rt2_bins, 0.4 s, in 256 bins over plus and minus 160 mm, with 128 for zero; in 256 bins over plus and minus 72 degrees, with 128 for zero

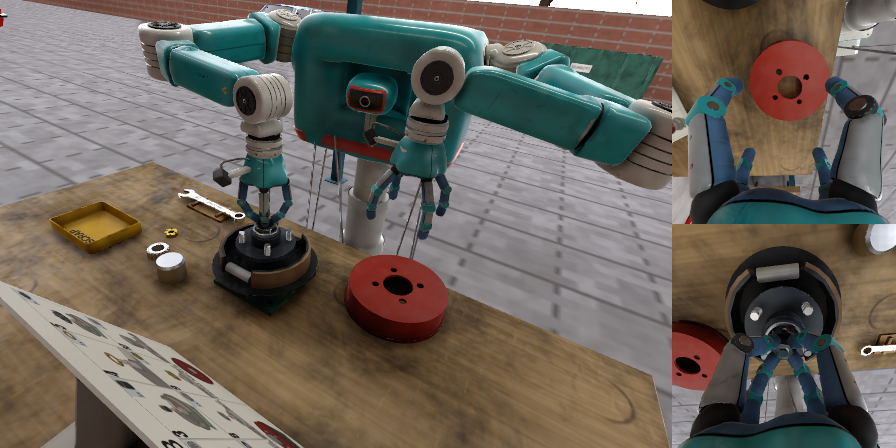R 426 -60 154, 0 0 -100, -83 -55 0, 14, tips 0 -14 122, 14 0 122, 0 13 122, -15 0 122. L 361 183 218, -1 0 -100, -78 -63 1, 112, tips 0 62 123, 62 0 124, 0 -63 123, -62 0 123. Base. Camera 872 271 488, -78 -33 -53, -44 89 9

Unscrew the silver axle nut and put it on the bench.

0 128 128 128 128 129 130 212 128 119 131 139 129 132 128 139 132 116 129 133 128 128 128 128 128 128 29 128 128 128 128 128 128 128 128 128 128 128 128 128 128 128
